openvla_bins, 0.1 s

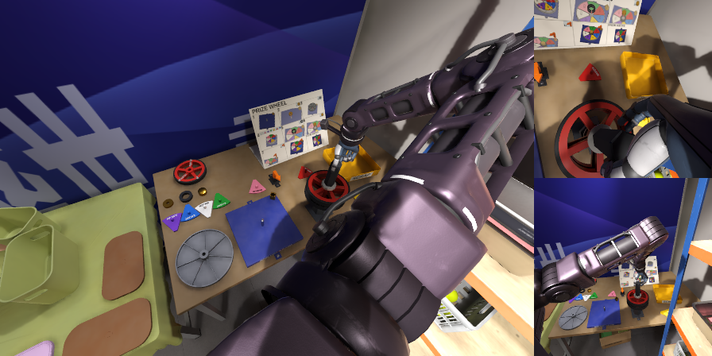R 227 -40 659, -22 86 46, 47 -32 82, 49, tips 12 9 104, 20 71 105, 5 70 105, -8 34 55, -18 33 49. Base. Head -48 50. Camera 757, 0 -64 -77

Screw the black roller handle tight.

128 128 128 128 101 96 156 128 128 128 128 128 128 128 128 128 128 128 128 128 128 129 128 128 128 128 128
